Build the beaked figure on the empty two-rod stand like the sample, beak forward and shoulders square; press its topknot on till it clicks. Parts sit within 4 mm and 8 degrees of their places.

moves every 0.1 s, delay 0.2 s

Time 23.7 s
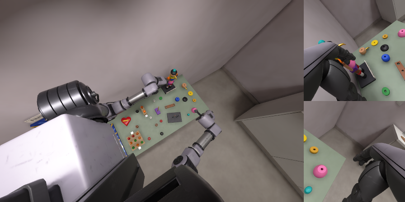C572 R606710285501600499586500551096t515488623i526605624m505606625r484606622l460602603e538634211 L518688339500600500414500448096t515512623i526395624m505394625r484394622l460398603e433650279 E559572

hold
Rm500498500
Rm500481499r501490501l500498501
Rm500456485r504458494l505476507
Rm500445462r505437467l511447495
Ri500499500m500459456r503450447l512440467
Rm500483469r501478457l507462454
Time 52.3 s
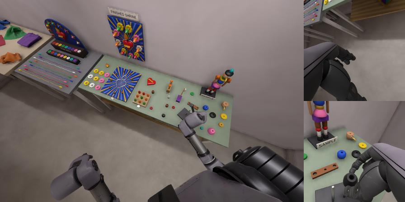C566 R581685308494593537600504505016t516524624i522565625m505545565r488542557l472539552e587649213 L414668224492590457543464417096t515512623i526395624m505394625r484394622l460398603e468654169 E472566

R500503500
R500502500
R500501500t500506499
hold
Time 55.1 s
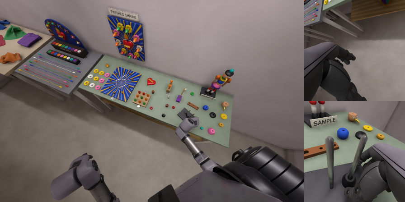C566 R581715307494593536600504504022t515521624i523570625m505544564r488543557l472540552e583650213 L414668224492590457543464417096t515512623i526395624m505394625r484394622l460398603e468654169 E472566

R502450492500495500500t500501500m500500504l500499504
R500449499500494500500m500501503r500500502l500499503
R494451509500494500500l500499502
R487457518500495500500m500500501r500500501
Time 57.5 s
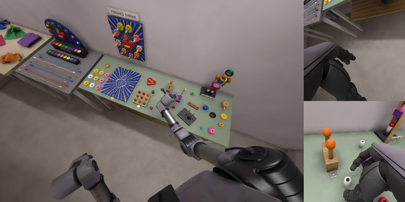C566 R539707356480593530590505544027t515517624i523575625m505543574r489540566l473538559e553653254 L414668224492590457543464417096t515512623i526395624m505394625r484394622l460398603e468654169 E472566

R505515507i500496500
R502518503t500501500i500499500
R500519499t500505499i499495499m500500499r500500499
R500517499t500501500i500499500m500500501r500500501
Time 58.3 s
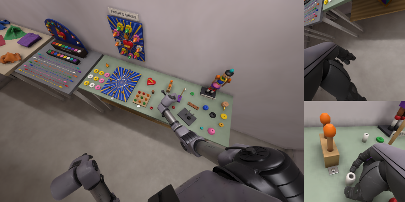C566 R540718359480593530590505544019t515523624i523570625m505543574r489540566l473538559e553652258 L414668224492590457543464417096t515512623i526395624m505394625r484394622l460398603e468654169 E472566

Rt500499501i500502501m500500501r500500501
Rt500504500i500496500
Rt500506500
Rt500506500i500495500
Rt500504500i500496500
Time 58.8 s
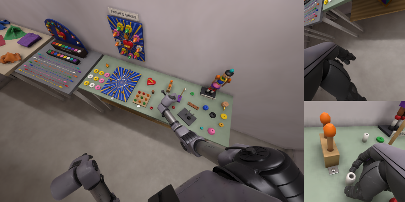C566 R540718359480593530590505544016t515525625i522568626m505544574r489540566l473538560e553652258 L414668224492590457543464417096t515512623i526395624m505394625r484394622l460398603e468654169 E472566

Rt500504500i500496500
Rt500505500i500495500
Rt501503499i500497499l500500499
Rt501508497i499492497m500500498r500500498l500500498
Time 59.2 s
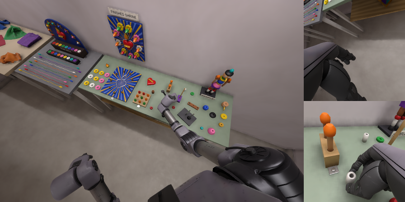C566 R540718359480593530590505544007t515531625i522563626m505544574r489540566l473538560e553652258 L414668224492590457543464417096t515512623i526395624m505394625r484394622l460398603e468654169 E472566

Rt502513495i499487495m500500497r500500497l500500497
R500498500m500500497r500500497
R500491498t502513496i499487495m500500497r500500497l500500498
R500482494500500501500m500500497r500500497l500500498
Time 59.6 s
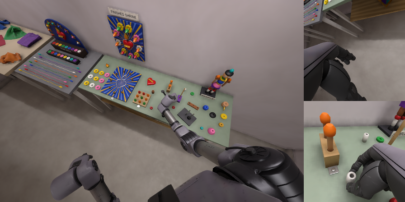C566 R540718359480593530590505544005t514533624i522561625m505544573r489540565l473538558e553653258 L414668224492590457543464417096t515512623i526395624m505394625r484394622l460398603e468654169 E472566

R500475482m500500497r500500497l500500498
R501472470t504512496m500500497r500500497l500500498
R501470461
R503469458m500500497r500501497l500501498
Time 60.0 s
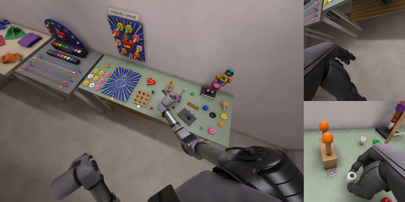C566 R540711355479593531590506544004t513533624i522561625m505544569r489540561l473538555e554654252 L414668224492590457543464417096t515512623i526395624m505394625r484394622l460398603e468654169 E472566

R506469458500501500500
R511468457m500500497l500501498
R518469460m500501498r500501499l500501498
R524470463500501499500
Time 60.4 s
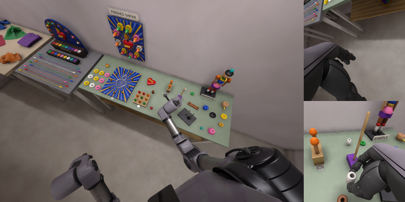C566 R542697338479593531590506543004t514533624i522561625m505544565r488541557l473538553e556655234 L414668224492590457543464417096t515512623i526395624m505394625r484394622l460398603e468654169 E472566

R528471465
R530474467m500501499r500501499l500501499
R539480471
R545488477500501500500
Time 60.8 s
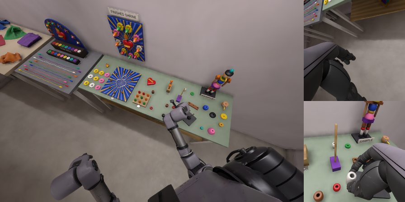C566 R552684321480593531590505542005t514533624i522561625m505545563r488542556l472539551e560653218 L414668224492590457543464417096t515512623i526395624m505394625r484394622l460398603e468654169 E472566

R548495483
R546501487
R537507491
R523510495499501500500
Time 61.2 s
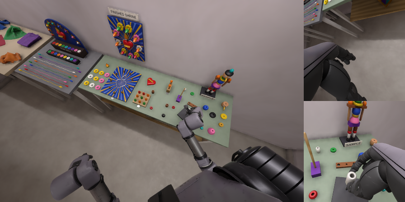C566 R570678311480593532591505542005t514533624i522561625m505545563r488543556l472540550e585648210 L414668224492590457543464417096t515512623i526395624m505394625r484394622l460398603e468654169 E472566

R510508498
hold
hold
Rt505513496
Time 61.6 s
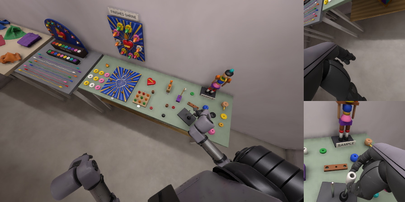C566 R581681308480593531591506541005t514533624i522561625m505545563r488543556l472540550e606639210 L414668224492590457543464417096t515512623i526395624m505394625r484394622l460398603e468654169 E472566

hold
R499502500
R499504500
R499505500
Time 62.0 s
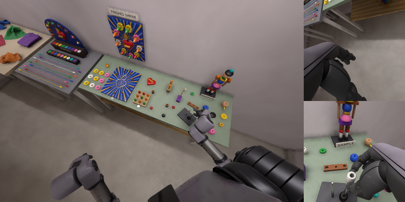C566 R581681308480593531591506541005t515533624i522561625m505545563r488543556l472540550e607639210 L414668224492590457543464417096t515512623i526395624m505394625r484394622l460398603e468654169 E472566

R500505500
R500505500
R500504500
R500504500
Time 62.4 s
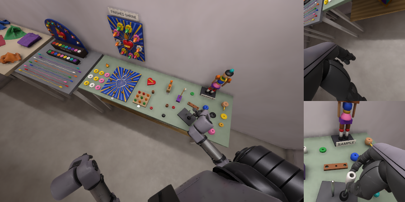C566 R581683308480593531591506541005t516533624i522561625m505545563r488543556l472540550e605640210 L414668224492590457543464417096t515512623i526395624m505394625r484394622l460398603e468654169 E472566

R500504500t502513496i499487495
hold
R500501500
hold
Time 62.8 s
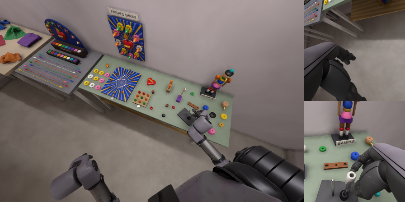C566 R581685308480593531591506541005t515533624i522561625m505545563r488543556l472540550e604640209 L414668224492590457543464417096t515512623i526395624m505394625r484394622l460398603e468654169 E472566

hold
R500508500
R500517500
R500526500
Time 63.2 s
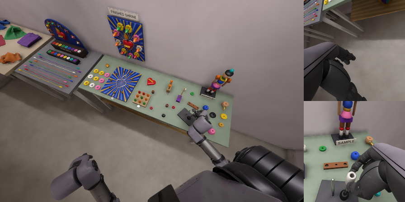C566 R581685308480593531591506541005t514533624i522561625m505545563r488543556l472540550e604640209 L414668224492590457543464417096t515512623i526395624m505394625r484394622l460398603e468654169 E472566

R500530500501500500500
R500532500
R500533499
R500527500
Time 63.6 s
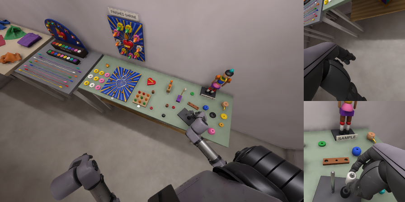C566 R581695308480593531591505541005t514533624i522561625m505545563r488543556l472540550e601641208 L414668224492590457543464417096t515512623i526395624m505394625r484394622l460398603e468654169 E472566

R500521500
R501511500
hold
hold
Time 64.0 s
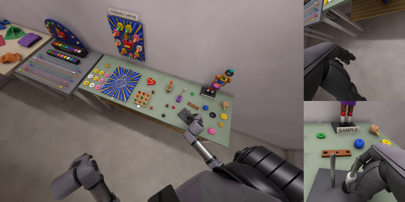C566 R581707308480593532591505541005t514533624i522561625m505545563r488543556l472540550e597643208 L414668224492590457543464417096t515512623i526395624m505394625r484394622l460398603e468654169 E472566

R500500500
Rt503510498i499490497
R500501500t501503499i500497499
R500502500t500500499i500501500
Rt500499500
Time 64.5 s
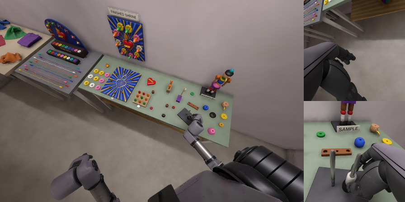C566 R581708308480593532591505541006t514533624i522561625m505545563r488543556l472540550e596644208 L414668224492590457543464417096t515512623i526395624m505394625r484394622l460398603e468654169 E472566

hold
Rt500499500i500501500
R500498500t500498500i500503500
R500489499t501492500i501508500m500499503r500499503l500499503
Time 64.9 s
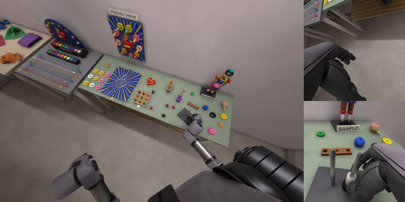C566 R581709308480593532591505541008t514531624i522562625m505545563r488543556l472540550e596644208 L414668224492590457543464417096t515512623i526395624m505394625r484394622l460398603e468654169 E472566

R500477499t501489500i501510500m500498507r500498506l501498505
R500467501499499499500m500498507r500497507l501497506
R498460503500497499500t500495500m500499507r500499506l500499505
R494457506500493500500m500500505r500500504l500500504
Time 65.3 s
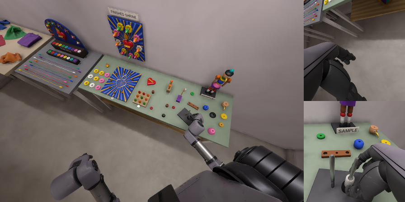C566 R581704308480593532591505541018t515524624i523570625m505544566r488541559l473539553e598643208 L414668224492590457543464417096t515512623i526395624m505394625r484394622l460398603e468654169 E472566

R488457509500490500500r500500503
R478462517500488500500
R470469523500488500500m500500501
R466482525500489500500
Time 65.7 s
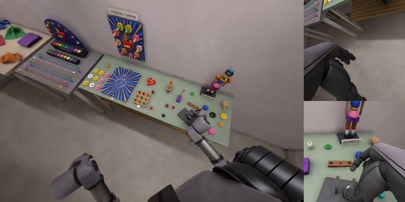C566 R578686310478593529587505549025t515519624i523573625m505543573r489540565l473538559e603641210 L414668224492590457543464417096t515512623i526395624m505394625r484394622l460398603e468654169 E472566

R465495526501489500500
R468513524501491500500
R472528521500493500500
R477539516
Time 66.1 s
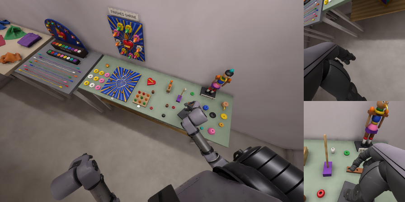C566 R564677320474593525577504564025t515519624i523574625m505543574r489540566l473538559e590649218 L414668224492590457543464417096t515512623i526395624m505394625r484394622l460398603e468654169 E472566

R482545513
R485547510
R488546509
R492536506
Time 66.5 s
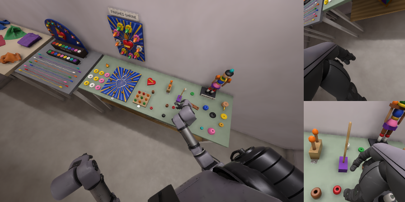C566 R553693328472593523573505569025t515519624i523574625m505543574r489540566l473538559e576653222 L414668224492590457543464417096t515512623i526395624m505394625r484394622l460398603e468654169 E472566

R495527503
R498514501
hold
R500501500
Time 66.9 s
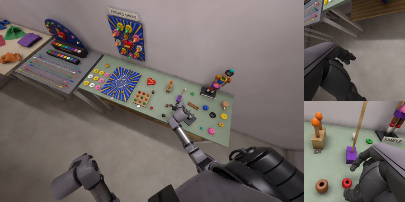C566 R549709331472593524573504568025t515519624i523574625m505543574r489540566l473538559e571654225 L414668224492590457543464417096t515512623i526395624m505394625r484394622l460398603e468654169 E472566

R500500500
R501501501
R503504504
R505509507
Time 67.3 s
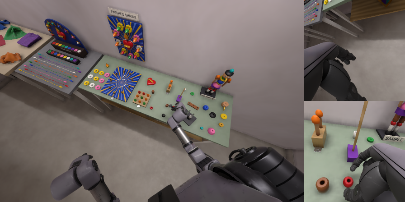C566 R549710331472593524573504568025t515519624i523574625m505543574r489540566l473538559e571654226 L414668224492590457543464417096t515512623i526395624m505394625r484394622l460398603e468654169 E472566

R504515506
R502519503
R500518501
R500516500
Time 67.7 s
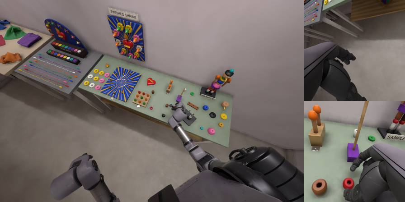C566 R550715333472593524573504568025t515519624i523574625m505543574r489540566l473538559e572655228 L414668224492590457543464417096t515512623i526395624m505394625r484394622l460398603e468654169 E472566

R500509500
hold
R500500500
hold
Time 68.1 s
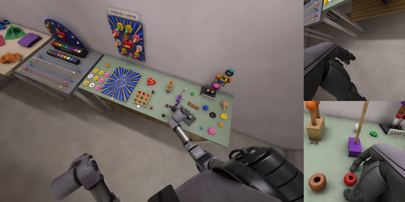C566 R550721334472593524573504568025t515519624i523574625m505543574r489540566l473538559e571655230 L414668224492590457543464417096t515512623i526395624m505394625r484394622l460398603e468654169 E472566

Rt500501500
Rt500504500i500497500
hold
Rt500504500i500497500
Rt500504500i500497500
Ri500497500
Rt500503500i500497500
Rt500504500i500497500
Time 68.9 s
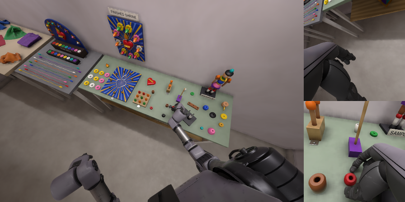C566 R550720333472593524573505568018t515523624i522569625m505543574r489540566l473538559e571655230 L414668224492590457543464417096t515512623i526395624m505394625r484394622l460398603e468654169 E472566

Ri500497500
Rt500504500i500497500
Rt500504500i500496500
Rt500504499i500497499
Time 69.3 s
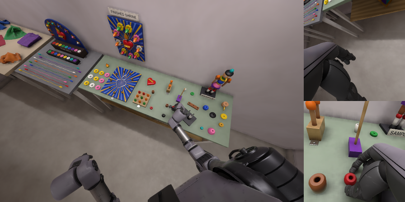C566 R550720333472593524573505568014t515526624i522566625m505543574r489540566l473538559e571655230 L414668224492590457543464417096t515512623i526395624m505394625r484394622l460398603e468654169 E472566

Rt500510498i499492498m500500497r500500498l500500498
Rt501514496i499488496r500500497
R500499500t501512497i499490497m500500497l500500497
R500491500t501513496i499489496m500500497r500500497
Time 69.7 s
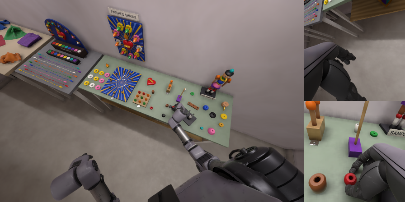C566 R550720334472593524573505568012t515527624i522565625m505543573r489540565l473538558e571655230 L414668224492590457543464417096t515512623i526395624m505394625r484394622l460398603e468654169 E472566

R500479500t502507498i499493498m500500497r500500497l500500498
R500467500500501500500t503503499i500496499m500500497l500500498
R500458500500502500500m500500497r500500497l500500498
R500451500t502505499m500500497r500501498l500501498
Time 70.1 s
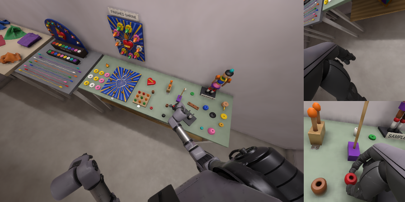C566 R551714333472593524573504568011t514528624i522565625m505543569r489540561l473538555e572655229 L414668224492590457543464417096t515512623i526395624m505394625r484394622l460398603e468654169 E472566

R501451499500502500500t501507498i500494498m500500497r500501498l500501498
R507453494t501509498i500492498m500501498r500501498
R514458488500502500500t501510498i499491497m500501498r500501498l500501498
R525469480t501511498i499489497
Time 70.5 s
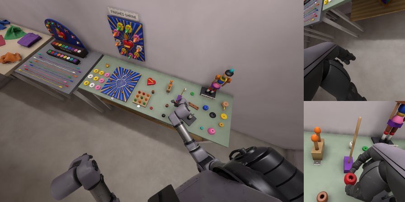C566 R551693333473593525575504566012t515528624i522565625m505543565r488541558l473539553e572655227 L414668224492590457543464417096t515512623i526395624m505394625r484394622l460398603e468654169 E472566

R532479474500501500500t502512497i499488496m500501499r500501499l500501499
R538488469500502500500m500501499r500501499
R539496468500502500500t503513497i499487496r500501499
R538501470500502500500t503511498i499489497
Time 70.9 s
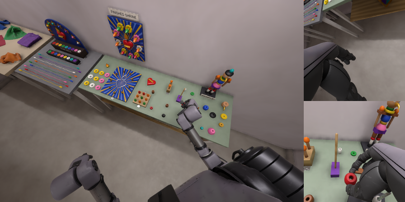C566 R563680323473593526576504564011t514528624i522564625m505545563r488542556l472540551e585651222 L414668224492590457543464417096t515512623i526395624m505394625r484394622l460398603e468654169 E472566

R535505472t502506499i499493499
R526508478500501500500t502505499i499495499m500499501r500500501
R517509486l500500501
R507506494m500499502r500500502
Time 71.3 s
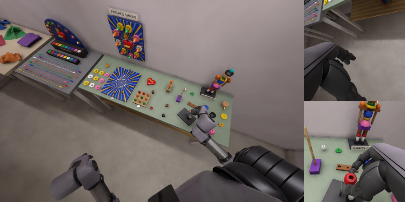C566 R579681311474593526578504562012t515528624i522565626m505545563r488543556l472540551e612636213 L414668224492590457543464417096t515512623i526395624m505394625r484394622l460398603e468654169 E472566

hold
hold
R500501500
hold
R500503500
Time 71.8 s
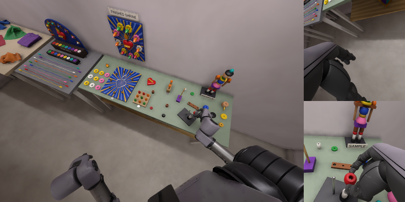C566 R582683308474593527578504562012t515528624i522565626m505544565r488543558l472540552e619630211 L414668224492590457543464417096t515512623i526395624m505394625r484394622l460398603e468654169 E472566

R500505500499501500500
R500505500
R500505500500500500500
R500507500
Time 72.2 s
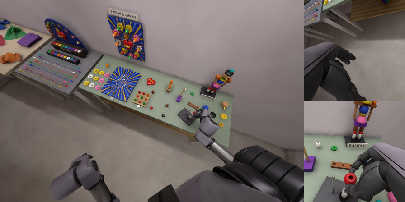C566 R582685308474593526579504562012t515528624i522565626m505544565r488543558l472540552e618631211 L414668224492590457543464417096t515512623i526395624m505394625r484394622l460398603e468654169 E472566

R500509500
R500513500
R500517500
R500522500
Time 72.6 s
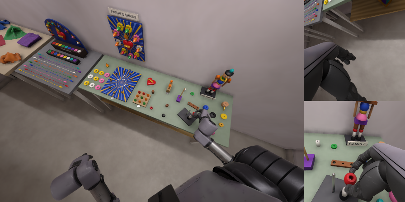C566 R582688308474593526579505562012t515528624i522565626m505544565r488543558l472540552e616632210 L414668224492590457543464417096t515512623i526395624m505394625r484394622l460398603e468654169 E472566

R500526500
R500524500
R501519500
R501509500
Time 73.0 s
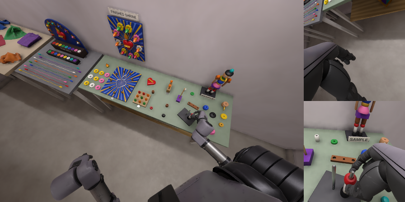C566 R582697308474593526579504562012t515528624i522565625m505544565r488543558l472540552e610635208 L414668224492590457543464417096t515512623i526395624m505394625r484394622l460398603e468654169 E472566

R500503500
hold
hold
R500500500t501504499i499496499
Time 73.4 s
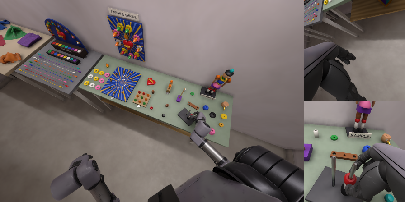C566 R582702308474593526579504562012t515528624i522565625m505544565r488543558l472540552e608637208 L414668224492590457543464417096t515512623i526395624m505394625r484394622l460398603e468654169 E472566

R500501500t500501500i500499500
Rt500499500i500501500
hold
Rt500499500i500501500
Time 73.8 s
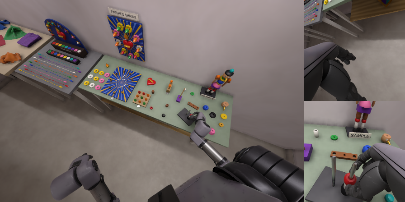C566 R582702308474593526579504562013t515527624i522565626m505544565r488543558l472540552e608637208 L414668224492590457543464417096t515512623i526395624m505394625r484394622l460398603e468654169 E472566

R501499500t500499500i500501500
R500490500t500497500i500503500
R500478500t500494500i500506500m500500503r500499502l500499502
R499468500500498500500t500492500i501508500m500499506r500499505l500499504
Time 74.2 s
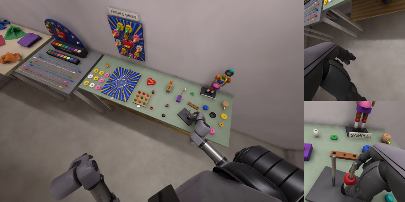C566 R582702308474593526579505562015t515526624i522567626m505544565r488543558l472540552e608637208 L414668224492590457543464417096t515512623i526395624m505394625r484394622l460398603e468654169 E472566

R498462501500496500500m500500506r500499505l500498505
R491464502500491500500m500500505r500499505l500499504
R483471502500486500500m500500504r500499504l500499503
R473483503500484500500
